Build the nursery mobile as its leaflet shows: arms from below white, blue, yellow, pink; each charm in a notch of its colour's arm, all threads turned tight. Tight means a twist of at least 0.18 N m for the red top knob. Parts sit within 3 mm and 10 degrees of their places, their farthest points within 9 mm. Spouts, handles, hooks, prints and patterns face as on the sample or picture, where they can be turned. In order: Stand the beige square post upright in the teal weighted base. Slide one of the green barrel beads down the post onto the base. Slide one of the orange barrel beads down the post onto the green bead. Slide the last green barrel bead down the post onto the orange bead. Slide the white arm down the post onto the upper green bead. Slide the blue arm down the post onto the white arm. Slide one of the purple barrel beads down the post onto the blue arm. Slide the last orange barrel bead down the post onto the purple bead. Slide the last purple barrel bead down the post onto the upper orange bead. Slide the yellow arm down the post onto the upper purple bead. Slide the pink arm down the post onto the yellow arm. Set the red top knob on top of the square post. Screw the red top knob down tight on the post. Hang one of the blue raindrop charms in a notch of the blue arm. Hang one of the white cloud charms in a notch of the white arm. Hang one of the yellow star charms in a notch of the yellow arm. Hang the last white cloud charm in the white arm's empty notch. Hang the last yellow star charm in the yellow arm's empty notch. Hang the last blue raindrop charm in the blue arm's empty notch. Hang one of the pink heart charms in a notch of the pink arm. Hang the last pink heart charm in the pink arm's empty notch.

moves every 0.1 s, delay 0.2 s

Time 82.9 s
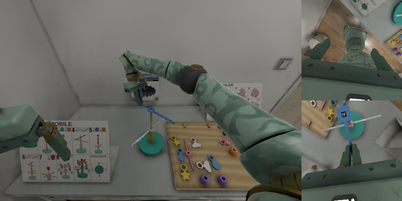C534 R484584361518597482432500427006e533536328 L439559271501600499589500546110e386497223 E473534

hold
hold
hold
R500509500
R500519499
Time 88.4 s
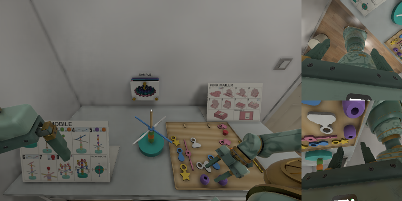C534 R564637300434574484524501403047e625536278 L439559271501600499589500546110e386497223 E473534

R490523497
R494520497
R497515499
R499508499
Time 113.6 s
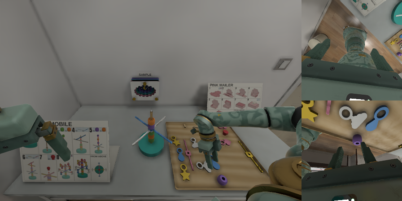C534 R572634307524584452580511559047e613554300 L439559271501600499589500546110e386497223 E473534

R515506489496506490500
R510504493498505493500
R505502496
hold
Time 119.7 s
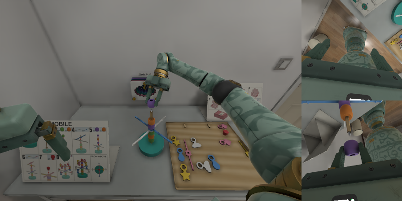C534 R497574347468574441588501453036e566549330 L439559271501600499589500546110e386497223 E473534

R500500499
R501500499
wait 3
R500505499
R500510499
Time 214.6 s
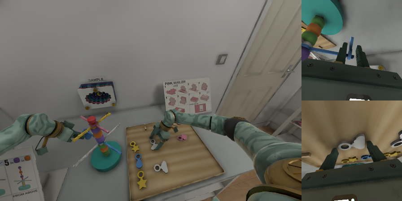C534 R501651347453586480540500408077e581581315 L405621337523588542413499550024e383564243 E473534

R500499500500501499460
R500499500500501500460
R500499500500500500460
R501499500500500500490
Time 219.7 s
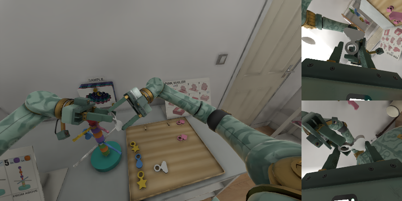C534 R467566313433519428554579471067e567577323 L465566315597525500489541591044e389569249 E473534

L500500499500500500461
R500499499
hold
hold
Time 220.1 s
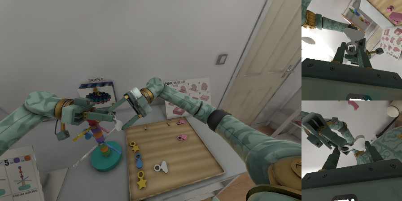C534 R467566313433519428554579471067e567577323 L465566315597525501489541590032e389569249 E473534

R500499499500500500510
hold
hold
hold
hold
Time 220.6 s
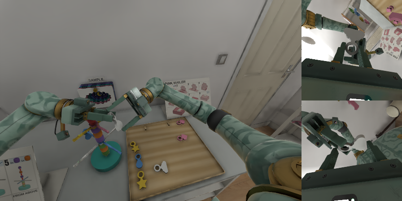C534 R467566313433519428554579471077e566577323 L465566315597525501489541590032e389569249 E473534

hold
R508498508 L496506494500497502500
R515499514501500499500 L490514488500494505500
R517512509504498494500 L484522482501491508500
R514529500507496488500 L480529478501489510500
R510539493509495485500 L477533475501487512500
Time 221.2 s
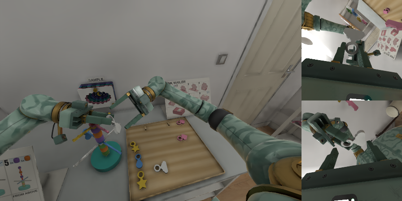C535 R470565316433520429554579471077e568576323 L463569312596528505483541590032e386570245 E473534

R508542489509494484478 L475534475501486512500
R508543487509494484500 L474534477501486513500
R509543488510494484500 L472535479500486513500
R509543488510495484500 L471535482500486513500
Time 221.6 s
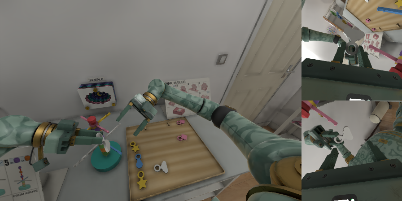C534 R474580315444540428570569483077e570573324 L454582303587543523461534585032e376572227 E473534

R509543488510495484500 L470535484501486512500
R509543489510494484500 L470535485501486513500
R509542489510494484500 L469534485501486513500
R509542489510495484500 L468534487501486513500
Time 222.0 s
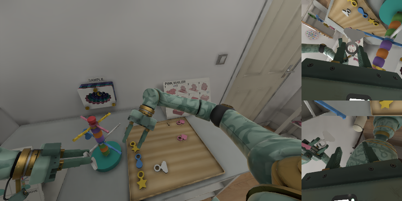C534 R478599310461561431585552498055e568572324 L442597295571557540438524575032e370570209 E473534

R509542489510495484500 L467533491501487512500
R509541490510494484500 L466530499500488511500
R509540490509494484500 L466527507500489510500
R508537491509495485500 L473520510500491508500
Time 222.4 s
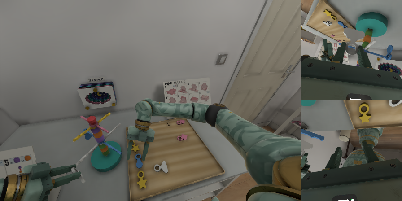C534 R482620304486579440596527513055e560573326 L427613290548568555420508560032e369568196 E473534

R507532492508496487500 L482513509500494505500
R506524494506497491500 L491505505500497503500
R504516496504498494500
R502508498 L500499500
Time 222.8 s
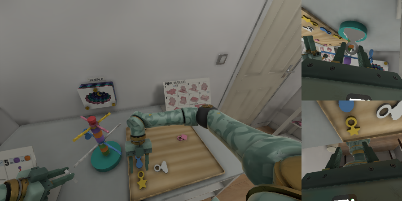C534 R485635301507586449598505521055e553575325 L416621293535572560414500550032e369569196 E473534

R501502499501499499500
hold
hold
L504499506501500500500
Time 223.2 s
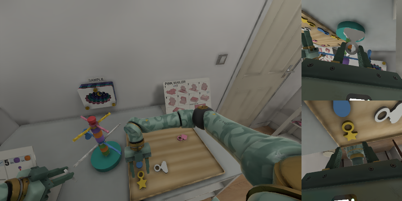C534 R486638300511587452597500523055e551575325 L416621294534573560413499550032e369569196 E473534

L508498512501499500500
L509498514
L508498513
L507500511
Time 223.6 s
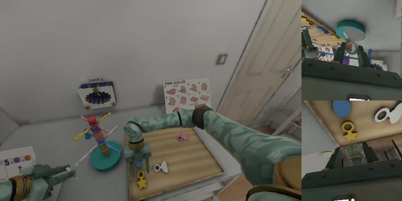C534 R486638300511587452597500523055e551575325 L418620297533572561413499549032e370571200 E473534

L506501509
L504504506
L501505502
L500504500
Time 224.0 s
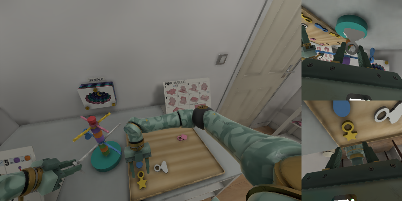C534 R486638300511587452597500523055e551575325 L420621301533572561413499549032e371573204 E473534

L500501499
hold
hold
L500499500500500500513
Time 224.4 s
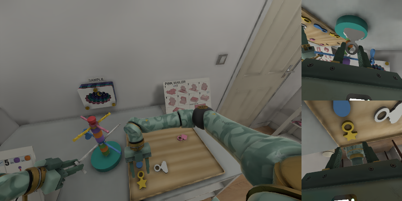C534 R486638300511587452597500523055e551575325 L421622302533572561413499549032e371574205 E473534

hold
hold
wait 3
L497496493
L493492486
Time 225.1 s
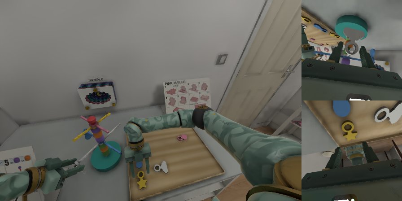C534 R486638300511587452597500523055e551575325 L421622302533572561413499549045e371574205 E473534

L491490483
L493491485
L496495492
hold
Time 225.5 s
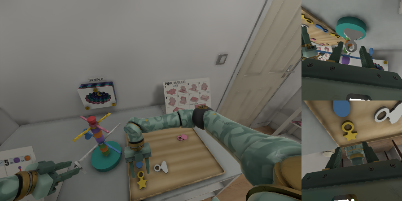C534 R486638300511587452597500523055e551575325 L418619297533572561413499549045e370571200 E473534

hold
R500509496
R501519492
R502526491500501500500
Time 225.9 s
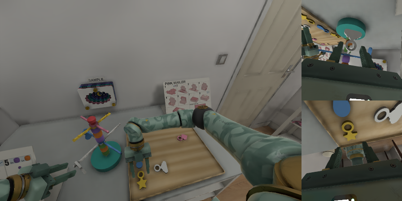C534 R486638300511587452597500523055e551576325 L417618295533572561413499549045e369570197 E473534

R502526493
R502522494
R501515497
R500508499
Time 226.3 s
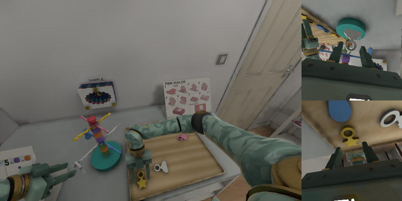C534 R486648297511587452598500522055e551580323 L417618295533572561413499549045e369570198 E473534

hold
hold
R501499500500500500460
R501499500500500500460
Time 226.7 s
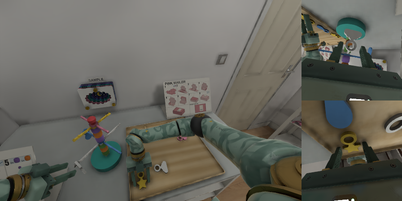C534 R486652296511587452598500522055e550582322 L417618295533572561413499549045e369570198 E473534

R500499500500500500460
R500500500500500500490
R500500500500500500490
R500500499500500500490
L500499499
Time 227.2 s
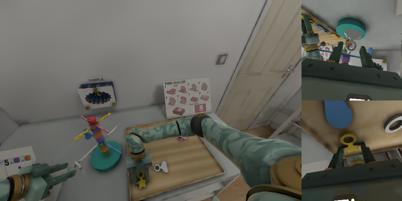C534 R486652297511587452598500522046e550582322 L417618295533572561413499549045e370570198 E473534

hold
hold
hold
R501499500
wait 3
R500488500 L509494495500503498500
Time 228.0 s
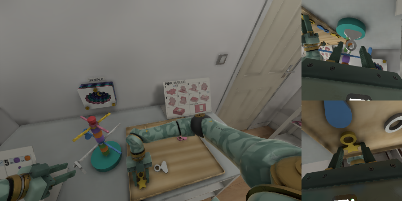C534 R486652296511587451598500522046e550582322 L417618295533572561413499549045e369570197 E473534

R500476501500499501500 L519487491500505495500
R500468503501495505500 L530479490500508493500
R501465506502491509500 L536473492500511491500
R501465509503488512500 L538468500499514489500
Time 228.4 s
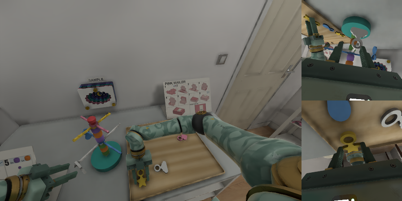C534 R486646297510587452597502523046e551580323 L422615293540570559415503553045e369569197 E473534

R501467509503487513500 L538466509499515487500
R501469509503487513500 L537465514499515487500
R501469510503487513500 L536464515499515487500
R501469510503487514500 L535463515499514487500
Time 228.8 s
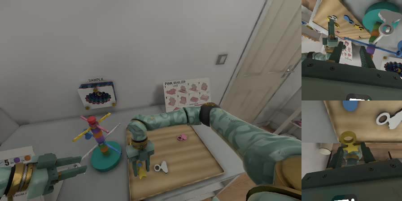C534 R487630301501591458589519543046e559570327 L440600295564562546431518570045e370570207 E473534

R501469509503487514500 L534463516499514487500
R501470509503486514500 L533464517499515487500
R500469510504486513500 L532464520499515487500
R500469509504487513500 L530464524499514488500
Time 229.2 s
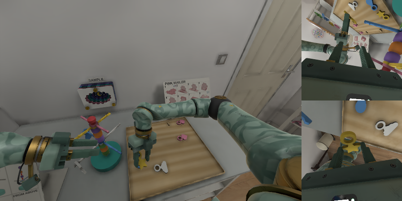C534 R487616305490592462573533560046e566563328 L454585302583548529453531582045e375572225 E473534

R501468509503487514500 L527465527500514488500
R501469509503487514500 L525467527500513488500
R501469509503487514500 L522471525499511489500
R500468508503487514500 L516477519499508492500
